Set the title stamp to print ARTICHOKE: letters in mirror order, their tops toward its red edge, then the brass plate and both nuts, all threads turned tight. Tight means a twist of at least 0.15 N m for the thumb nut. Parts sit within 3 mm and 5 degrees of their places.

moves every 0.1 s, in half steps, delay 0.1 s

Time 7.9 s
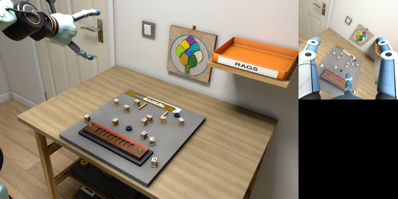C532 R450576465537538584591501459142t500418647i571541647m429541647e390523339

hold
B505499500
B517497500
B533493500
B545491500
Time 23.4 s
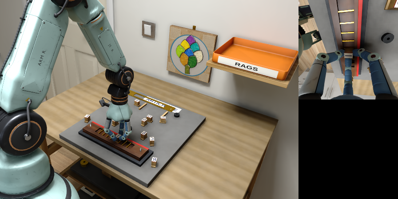C532 R479671449498599489593506536016t500482647i517510647m492505642e447533428

Rt500496500i504502500m496502501
Rt500492500i507503500m491505502
Ri506503500m490506503
Rt500496500i502501500m491506503
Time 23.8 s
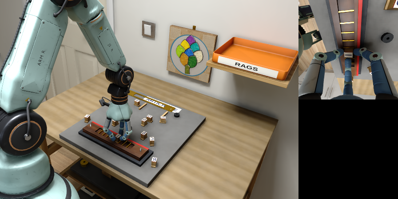C532 R479670449498599489593506536030t500475647i523513647m485508644e447533428

Rm493504503
R500492500
R500482500
R506474499502502500500m499501500
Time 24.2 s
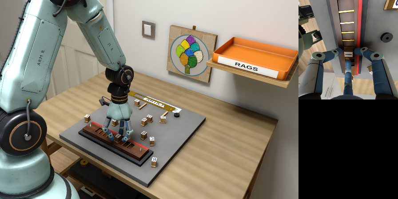C532 R479669449498599489593506536036t500474647i523513647m478512647e445532427

R518472502502506500500
R539482504504510500500
R559494509506516499500
R580510513508522497500
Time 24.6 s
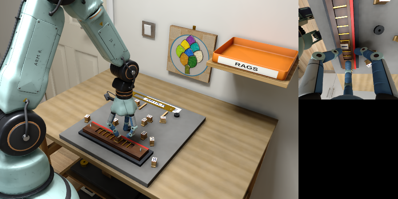C532 R487665450497600492595505529036t500474647i523513647m478513646e447531425

R592522513510526495500
R587528512508524495500
R573528511508520495500
R551520507506514495500
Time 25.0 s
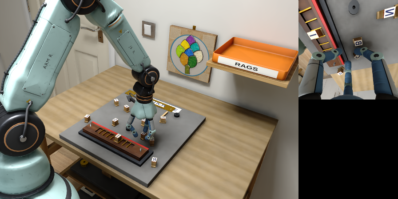C532 R505670453499600498599501512036t500474647i523513647m478513646e459538428

R530510503504510498500
R512502503
R504500502
R500500500
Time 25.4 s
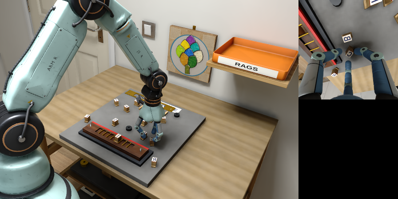C532 R509671454500600500600500508036t500474647i523513647m478513646e462540428

hold
R498502500
R498508500
R500516498
R500520498500502500500
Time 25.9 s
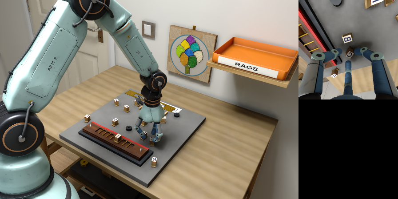C532 R509674453500600500600500508036t500474647i523513647m478513646e463541429

R500518498
R498514498
R500512498
R500506500
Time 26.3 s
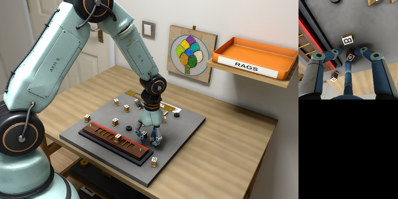C532 R509677453500600500600500507036t500474647i523513647m478513646e464542430

hold
Rt500507500i495497500m505497500
Rt500503499i498499499m501499499
R500502500t500506498i494497498m506496498
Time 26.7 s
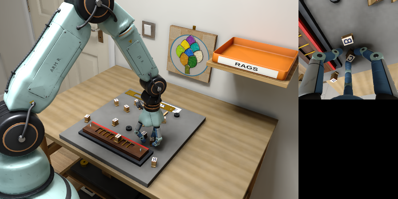C532 R509677453500600500600500507030t500478647i520511647m480511646e464542430

Rt500506500i496498500m504498500
R500500500t500504501m503499501
Rt500503501i501500501m498501501
Rt500500499i499499499m501500499
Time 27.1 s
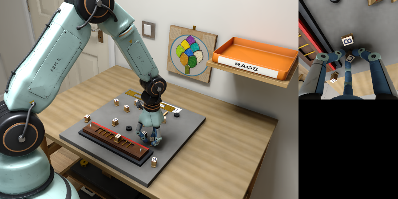C532 R509677453500600500600500507023t500482647i518510647m482510647e464542430

Rt500503498i495497497m506497497
Rt500508496i489494495m511494495
Rt500508497i489494495m512493495
hold
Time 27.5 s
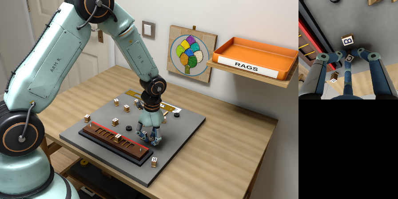C532 R509677453500600500600500507015t500488644i516507645m484507645e464542430

hold
Rm510497496
hold
hold
R500492500
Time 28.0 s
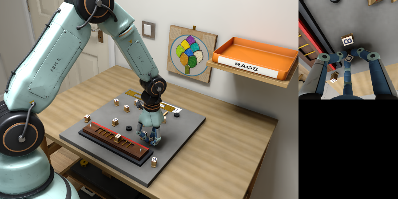C532 R509677453500600500600500507015t500488644i516506645m484507645e464542430

R500480500
R498466498500502500500
R492454499500504500500i489498496
R476450500500512500500
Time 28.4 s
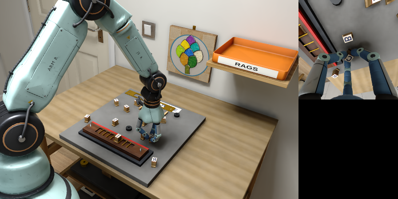C532 R508670453500600500600500505015t500488644i516506645m484507645e460538427

R456452500500522500500
R434460500500536500500m511497496
R414472500500548500500
R400486501500554500500
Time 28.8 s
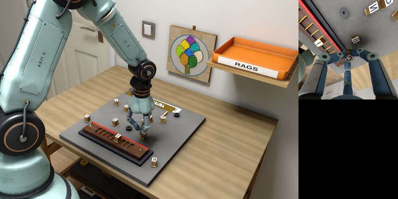C532 R494661453501600500598499480015t500488644i516507645m484507646e448531423

R400498499500554502500
R414506500500546502500
R434512500500536502500m511498495
R460524502500524502500
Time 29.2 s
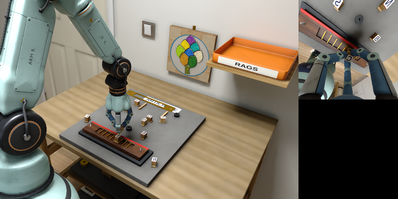C532 R476662453501600500585499448015t500488644i516507645m484507646e439527420

R480534500500512502500
R492530501
R498520500
R500510500
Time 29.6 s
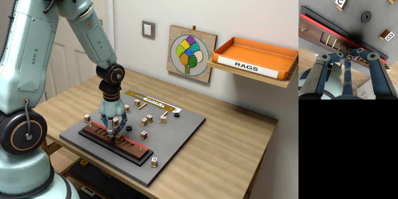C532 R473668453500600500583500444015t500488644i516507645m484507646e441529424

hold
hold
R500504502500502498500
R500508502498504496500
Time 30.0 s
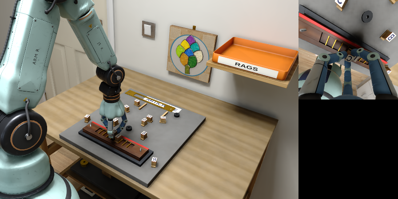C532 R473669453501600500582499443015t500488644i516507645m484507646e441530425

R500508502
R500508500
R500508500
R500506500
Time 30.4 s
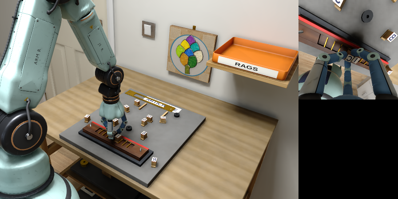C532 R473671453502600499582498442015t500488644i516507645m484507646e442530426

R500506500m512498495
Rt500502499
R500502500
hold
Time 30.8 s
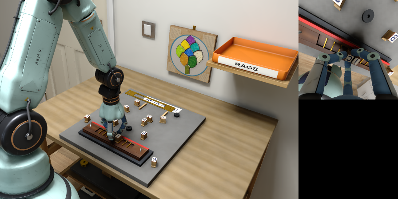C532 R473671453502600499582498442015t500488644i516507645m484507646e443531427

hold
Rt500501500i494499498m506499498
Rt500499500i499500500m500499500
R500498500t500498500i502501500m498501500
Rt500496500i504502500m497502500
R500500500t500491501i506505500m494505500
Rt500490501i506506500m494505500
